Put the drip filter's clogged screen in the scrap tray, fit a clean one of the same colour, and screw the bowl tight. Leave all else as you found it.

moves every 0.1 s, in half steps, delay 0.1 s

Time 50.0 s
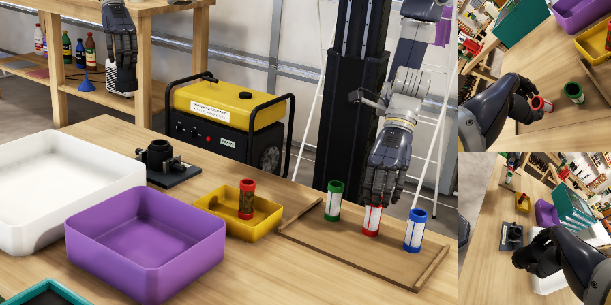C524 R438594597500600500542500409041t515520624i522576626m504576626r488568622l472569609e467559680 L579633499500600500545500589031t515477625i521431626m504431625r487430622l472429609e613611590

Lt501496499i499502499r500504500l500503500
Lt502487496i499504498m501501498l500501500
L504502500t502481494i499509497m501505498
Lt502481494i499511497m501506498
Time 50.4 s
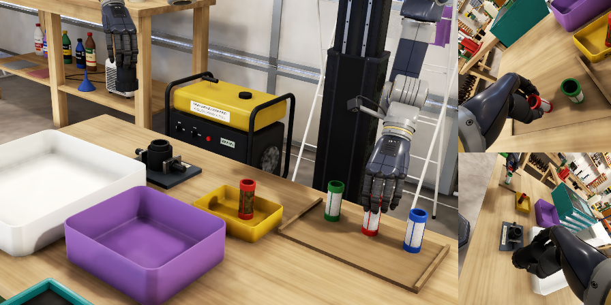C524 R438594597500600500542499409041t515520624i522576626m504576626r488568622l472569609e467559680 L579636500500600500545500589028t515476625i521433626m504432625r487438621l472436609e614611591

Lt502481495i499513497m500508498r500502500l500502500
Li499513496
hold
L503496501
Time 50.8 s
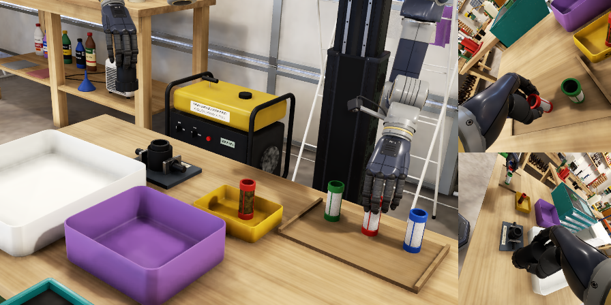C524 R438594597500600500542500409041t515520624i522576626m504576626r488568622l472569609e467559680 L579637499500600500545500589027t515474624i521433626m503432625r487440621l472438609e614612591

L503472501
Rt505536488m501485495 L502442499
L502416499
L499404503
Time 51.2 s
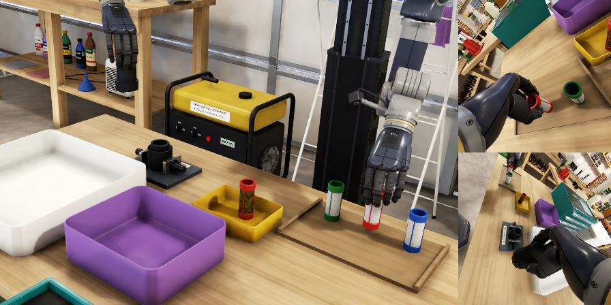C524 R438594597500600500542500409041t515520624i522576626m504576626r488568622l472569609e467559680 L579630499500600500545500589027t515475624i521434626m503433625r487440621l472438609e612611589

L486414511502502499500
L466436521502506499500e462486476
L441464535500510500500e474492497
L423488548500512500500
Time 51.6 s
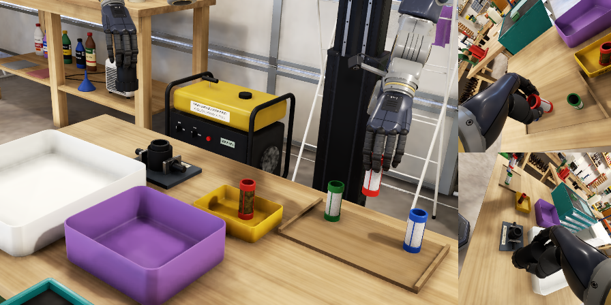C524 R438594597500600500542500409041t517520624i522576626m504576625r488568622l472569609e467559680 L575613502500600500547500588027t515475624i521434626m503433625r487440621l472438609e604609582

L415498554500514500500
L413500555500514500500
L412500553501514502500t501480495
Rt502536488 L412500553501516502500
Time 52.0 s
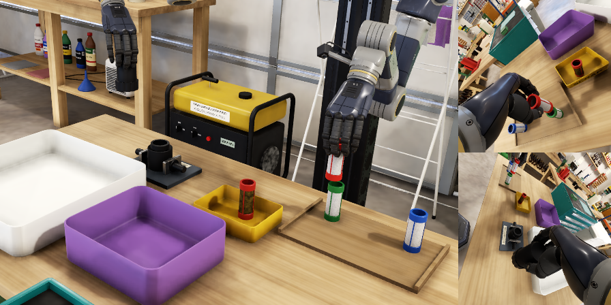C524 R438594597500600500542500409041t517520624i522576626m504576625r488568622l472569609e467559680 L556611513501600500555500583027t515475624i521434626m503433625r487440621l472438609e602609585

L412500553500516500500
L413500555500514500500
L413498555501514502500
L413498555501514502500
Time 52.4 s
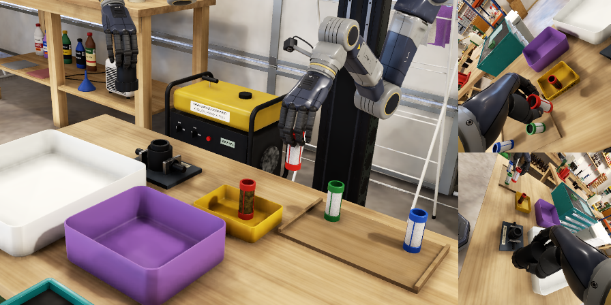C524 R438594597500600500542500409041t516520624i522576626m504576625r488568622l472569609e467559680 L536611524501600500564500577027t515475624i521434626m503433626r487440621l472438609e598607586

L412498553501514502500
L412500553501514502500
L415500554500514500500e457482507
L415498554500514500500
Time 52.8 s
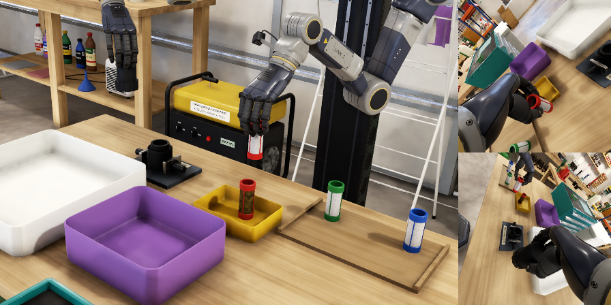C524 R438594597500600500542500409041t516520624i522576626m504576625r488568622l472569609e467559680 L516611536500600500572500569027t515475624i521434626m503433626r487440621l472438609e591604586

L413498555501514502500
L412498553499516503500
L414498552499514503500
L414498552501514502500
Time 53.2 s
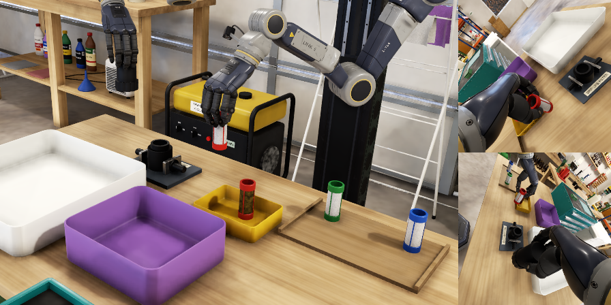C524 R438594597500600500542500409041t516520624i522576626m504576625r488568622l472569609e467559680 L496612548500600500580499560027t515475624i521434626m503433626r487440621l472438609e580599587

L413498555501514502500
Rt501536488 L415500554499514503500
L420504550499510503500
L427508546501506502500
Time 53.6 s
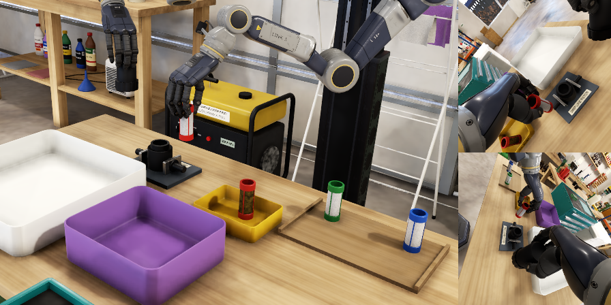C524 R438594597500600500542500409041t516520624i522576626m504576625r488568622l472569609e467559680 L476612560500600500586500552027t515475624i521434626m503433626r487440621l472438609e570591588

L444512536
L463514525
L484516512
L497516504
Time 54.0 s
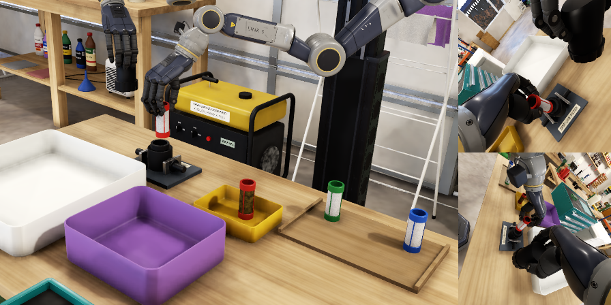C524 R438594597500600500542500409041t515520624i522575626m504576625r488568622l472569609e467559680 L463615568500600501587499549027t515475624i521434626m503433626r487440621l472438609e562582590

hold
L504502498
hold
Lt500481494i500512497m501508497
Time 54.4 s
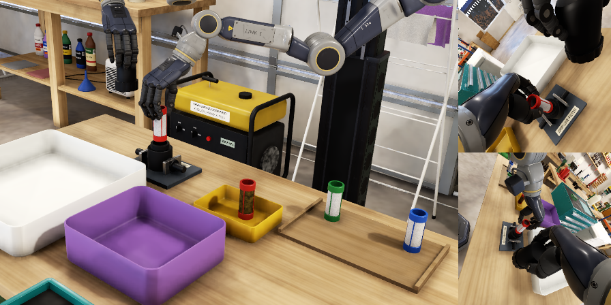C524 R438594597500600500543500409041t515520624i522575626m504576625r488568622l472569609e467559680 L462617568500600501587500549027t515475624i521434626m503433626r487440621l472438609e562582590

hold
hold
hold
hold
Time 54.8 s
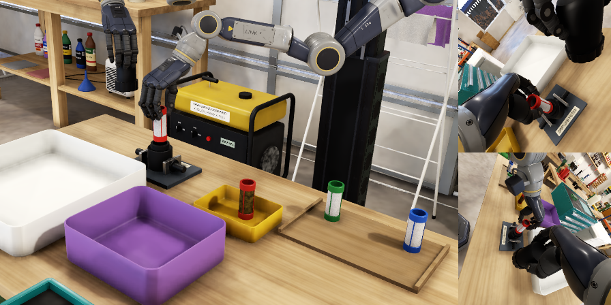C524 R438594597500600500542500409041t515520624i522575626m504576625r488568622l472569609e467559680 L462617568500600501587500549026t513475624i522434626m504432626r487440621l472438609e562582590

L504496500
Lt503480495
hold
hold
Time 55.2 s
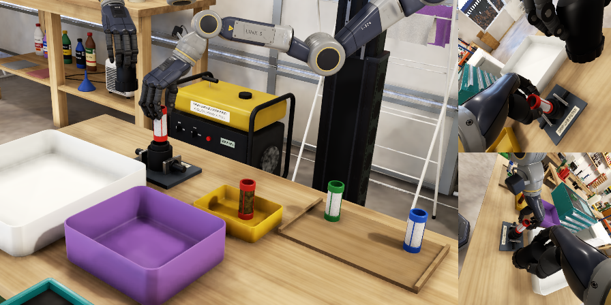C524 R438594597500600500542500409041t515520624i522575626m504576625r488568622l472569609e467559680 L462617568500600501587500549026t514475624i522434626m504433626r487440621l472438609e562582590

Rt504536488i498477494
L503500501
L502504499
L502504499
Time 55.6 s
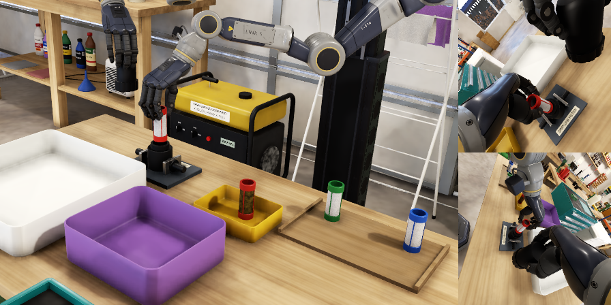C524 R438594597500600500542500409041t515520624i521576626m504576625r488568622l472569609e467559680 L462617568500600501587500549026t514475624i522434626m504433625r487440621l472438609e562582590

L503504501
L503506501
L503508501
L504508500
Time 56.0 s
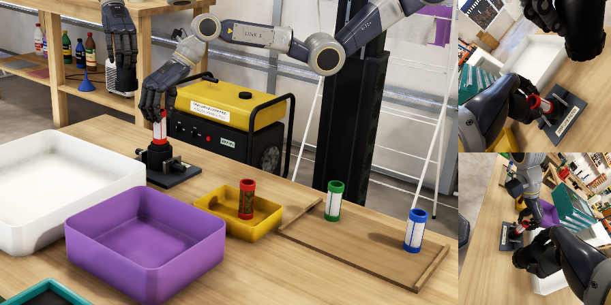C524 R438594597500600500542500409041t515520624i521576626m504576625r488568622l472569609e467559680 L462619568500600501587500549026t514475624i522434626m504433625r487440621l472438609e562582589

L504508500
L503508501
L503510501
L504510500
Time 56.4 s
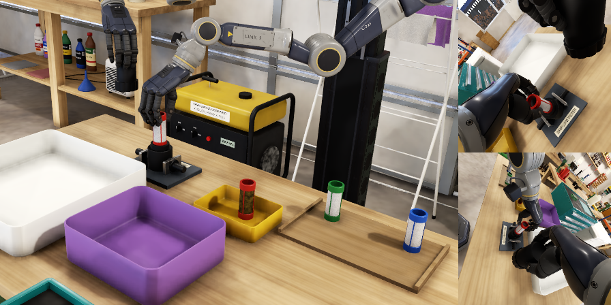C524 R438594597500600500542500409041t515520624i521576626m504576625r488568622l472569609e467559680 L462622568500600501587500549026t514475624i522434626m504433625r487440621l472438609e562583589

L504506500
hold
hold
hold
Lt501490498i499506499m500504499
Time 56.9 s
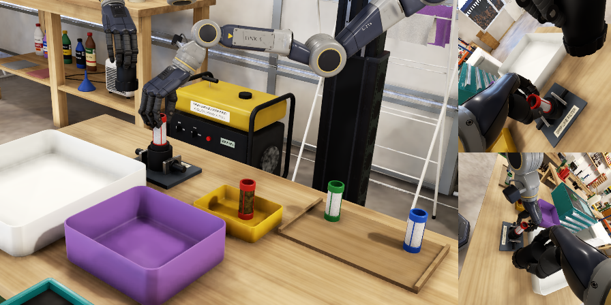C524 R438594597500600500542500409041t515520624i521576626m504576625r488568622l472569609e467559680 L462622568499600501587500549026t514475624i522434626m504433625r487440621l472438609e563583589

Lt499500500i500501500m500501500
Lt500501500i500498500m500498500r500498500l500498500
Lt500502500i500497500m500497500r500497500l500497500
Lt500503500i500496500m500496500r500495500l500495500
Lt500507500i500491500m500493500r500490500l500490500
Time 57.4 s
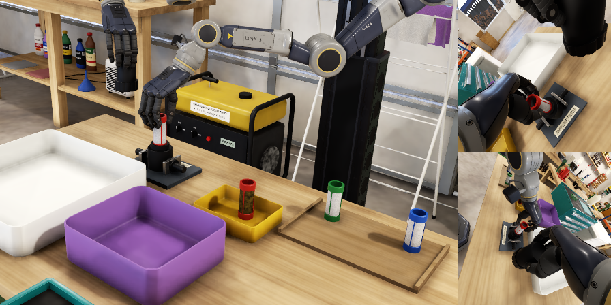C524 R438594597500600500542500409041t515520624i521576626m504576625r488568622l472569609e467559680 L462623568500600501587500549031t514477625i522432626m503431625r487439621l472437609e563583589

Lt501512500i500486500m500488500r500484500l499483501
Lt501509500l500484500
Li499494500r500489500l501489499
Lt500501500r500494500l501496499
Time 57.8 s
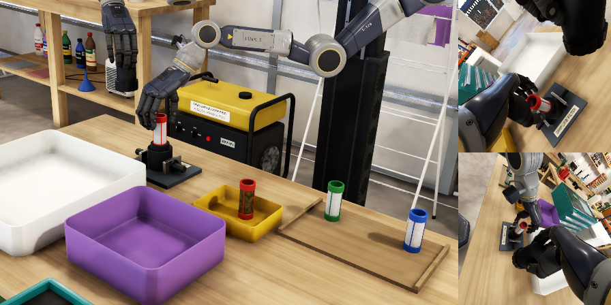C524 R438594597500600500542500409041t515520624i521576626m504576625r488568622l472569609e467559680 L462623568500600501587500549054t515488625i522419626m503419626r487423622l472420610e563583589

hold
hold
hold
Rt502536488m500486496
L503482501
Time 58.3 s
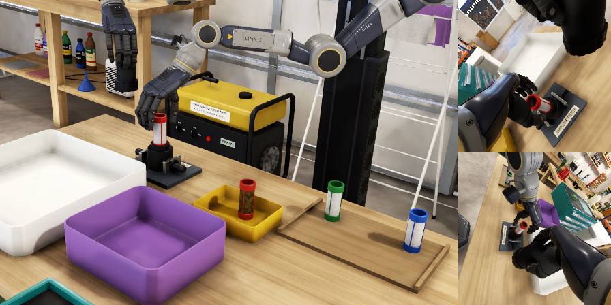C524 R438594597500600500542500409041t515520624i521576626m504576625r488568622l472569609e467559680 L462623568500600501587500549056t515489625i521417626m503418626r487418622l473416609e563583589

L503456501
L511440495
L524440482499498498500
R510498493500490500500 L544454463499494498500
